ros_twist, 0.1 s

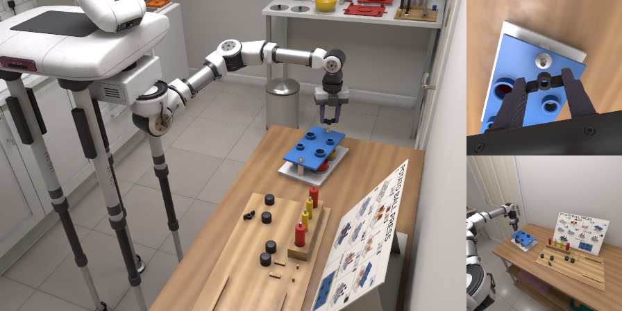R 764 322 133, -1 0 -100, 93 37 -1, 41. Base. Camera 1005 -1050 967, -34 74 -58, 92 38 -6

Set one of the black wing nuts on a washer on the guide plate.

twist: {linear: {x: -0.012, y: 0.011, z: -0.046}, angular: {x: 0.00, y: 0.00, z: 0.00}}
gripper: {position: 0.030}
cmd_vel: {linear: {x: 0.000, y: 0.000}, angular: {z: 0.00}}
